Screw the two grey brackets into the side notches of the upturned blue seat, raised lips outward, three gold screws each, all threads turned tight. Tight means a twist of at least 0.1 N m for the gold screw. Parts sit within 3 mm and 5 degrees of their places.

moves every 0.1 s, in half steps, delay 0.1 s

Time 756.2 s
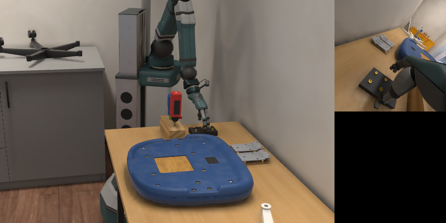C520 R543682720515599503523499403094t515492624i521601625m504601625e515546768

R500530500
R500526500
R499524502
R500514500
R500506500
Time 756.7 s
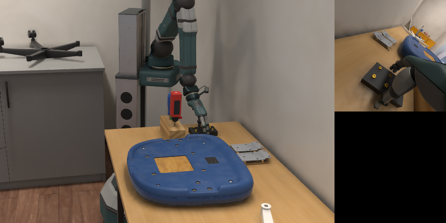C520 R543689720515599502523499403094t515492624i521601625m504601625e518551762

hold
R500500500t500506500i500494500m500494500
Rt500512500i500488500m500488500
Rt500511500i500489500m500488500
Rt500510500i501489500m500488500
Rt500501500i501500500m500499500
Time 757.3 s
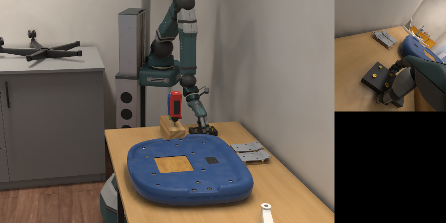C520 R543689720515599502523499403073t515502625i521590625m504591625e518551762

Rt500506500i500497500m500499500
Rt501516500i499492500m500497499
Rt501526498i499484499m500493499
R500498500i500484499m500492499
R500492500t501526497i500481499m500489499
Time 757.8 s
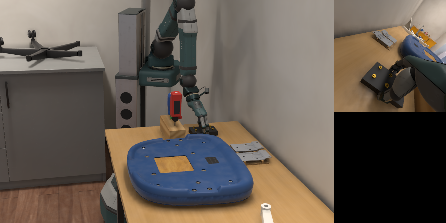C520 R543689720515599502523499403065t515507625i521587626m504588625e518551762

R500484500
R500470500
R500460500t502527496i499482498
R500452500
R500454500
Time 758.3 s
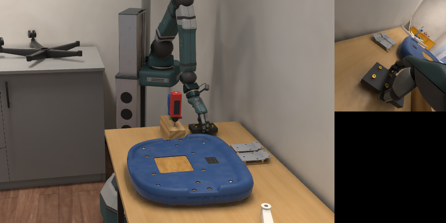C520 R543682720515599502523499403064t515507625i521586626m504587625e515545768

R500470500
R500488500
hold
hold
R500460500
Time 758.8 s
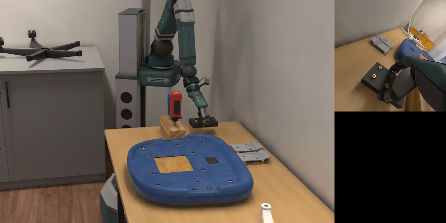C520 R543677720515599502523499403064t515507624i521586625m504586625e513543772

R500422500
R499400502
R501402503
R503402499
R501402498
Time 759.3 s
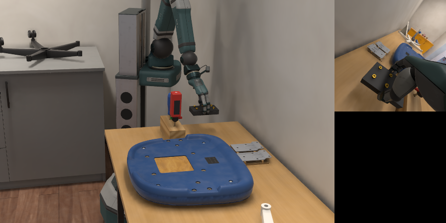C520 R543658720515599502523499403064t515507624i521586625m504586625e504532793

R498402499
R495404498500502500500
R484408491500506500500
R470416485500510500500
R449432476500516500500
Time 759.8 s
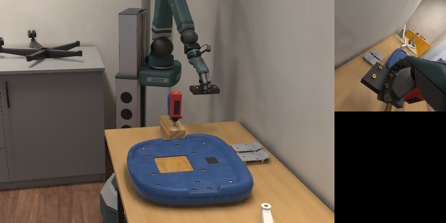C520 R541633719516599502520499402064t515507624i521586625m504586625e495529811

R431450468500520500500
R418472462500524500500
R412486457500524500500
R410498456499524502500
R407500457499524502500t500527497m500491499
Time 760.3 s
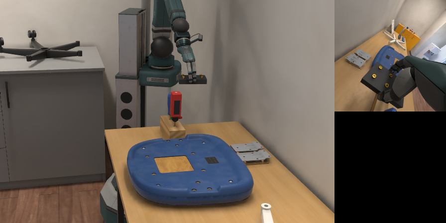C520 R525624712516599499503499400064t515507624i521586625m504586625e494528815

R407500457500524500500
R407502457500524500500
R407502457499522502500
R405500458499522502500
R405500458499522502500
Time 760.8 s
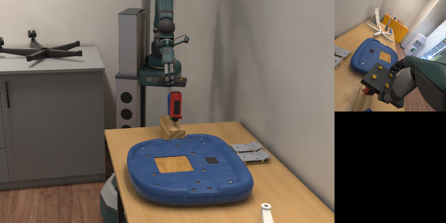C520 R501624700515599496481499402064t514507624i521586625m504587625e494529806

R407502457500520500500
R407506457500520500500
R408512460499518502500t503527497i500483499
R414528462499516502500
R425548467499514502500
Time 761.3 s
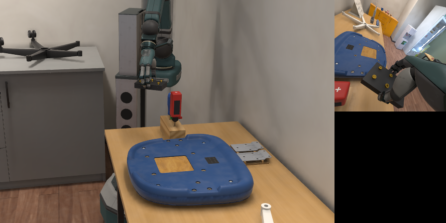C520 R479626689514599494464499407064t514507624i521586625m504587625e490531795

R443570475500512500500
R461586485
R481594494
R492596499497502501500
R497596501
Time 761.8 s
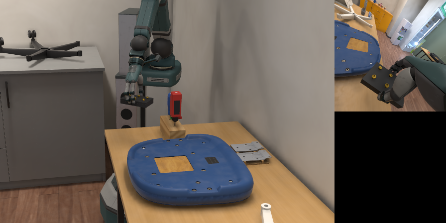C520 R469646684514599493458499409064t514507624i521586626m504587625e485537779

R497596501
R500594500
R500594500
R499590502
R499584502
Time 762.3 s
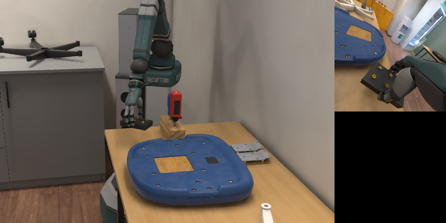C520 R468670684514599492457499410064t514507624i521586626m504587625e481548762

R499566502
R500548500
R500530500
R500520500
R500514500
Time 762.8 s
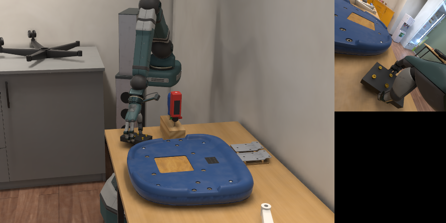C520 R468685684514599492457499410064t514507624i521586626m504587625e479555754

R499514502
R499514502
R500512500
R500508500
hold
